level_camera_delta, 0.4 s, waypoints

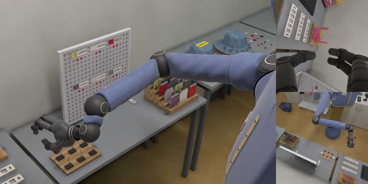R -349 930 1048, -81 44 38, -40 -90 19, 34, tips 0 -29 158, 15 27 160, -15 27 160. Base. Camera 2076, 3 56 83, 100 -5 0

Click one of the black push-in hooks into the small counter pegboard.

R542607602475535484501t500500500i500500500m500500500 B500500500
